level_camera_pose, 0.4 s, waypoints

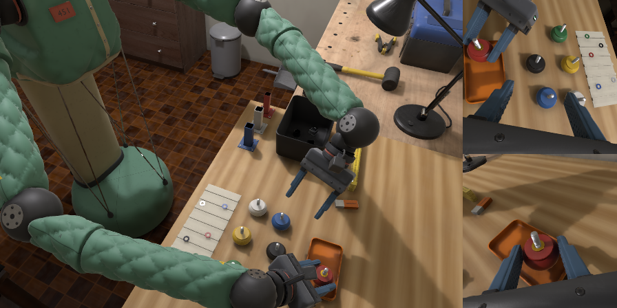R 205 736 277, 79 50 36, 42 -1 -91, 48. L 173 654 418, -47 78 -41, -74 -9 67, 71. Camera 779, 0 75 66, 100 0 0
R551684319579550536542499409048 L543664355453578459426491567071

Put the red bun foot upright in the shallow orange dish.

R551684319579550536542499409040 L536679359431562462452500588071
